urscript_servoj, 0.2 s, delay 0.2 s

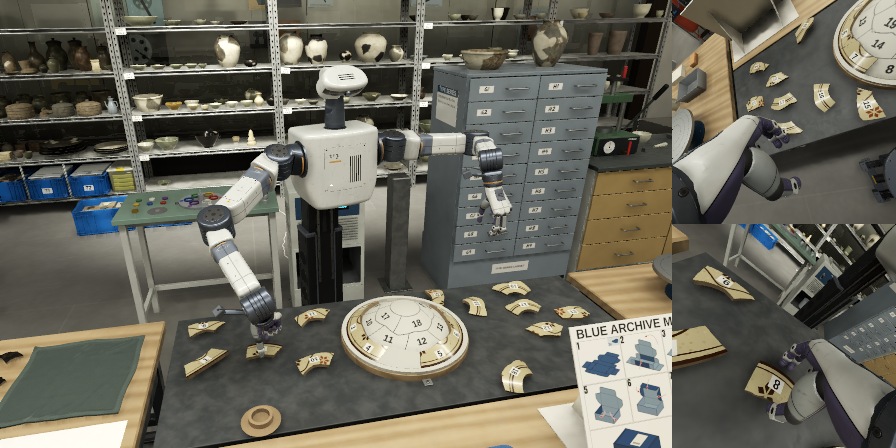R joints 61 53 -76 61 98 -105 -150, 473 -436 27, 2 1 -100, -92 38 -1, 58, tips 15 10 125, 23 84 125, 6 83 125, -10 40 66, -21 39 60. L joints 79 80 -76 117 79 -80 37, 447 368 213, -34 1 -94, -94 0 34, 54, tips 15 -12 124, 24 -81 125, 6 -81 126, -10 -40 66, -21 -39 59. Torso joints 770. Base. Camera 1514 -698 849, -83 39 -40, 44 90 -2
servoj([1.0640, 0.9205, -1.3220, 1.0650, 1.7023, -1.8341, -2.6258]) # right
rq_move(100) # right
set_thumb([0.015, 0.010, 0.125]) # right
set_index([0.023, 0.084, 0.125]) # right
set_middle([0.006, 0.083, 0.125]) # right
set_ring([-0.010, 0.040, 0.066]) # right
set_little([-0.021, 0.039, 0.060]) # right
servoj([1.3773, 1.3990, -1.3204, 2.0435, 1.3850, -1.4034, 0.6473]) # left
rq_move(113) # left
set_thumb([0.015, -0.012, 0.124]) # left
set_index([0.024, -0.081, 0.125]) # left
set_middle([0.006, -0.081, 0.126]) # left
set_ring([-0.010, -0.040, 0.066]) # left
set_little([-0.021, -0.039, 0.059]) # left
set_torso([0.770])
set_base([0.000, 0.000, 0.0000])

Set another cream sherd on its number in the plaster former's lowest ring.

servoj([1.0504, 0.9081, -1.3234, 1.0447, 1.6941, -1.8181, -2.6388]) # right
rq_move(99) # right
set_thumb([0.015, 0.009, 0.125]) # right
set_ring([-0.010, 0.040, 0.067]) # right
rq_move(112) # left
set_thumb([0.015, -0.013, 0.124]) # left
set_index([0.024, -0.080, 0.125]) # left
set_little([-0.021, -0.039, 0.060]) # left
set_base([0.000, 0.000, -0.0002])
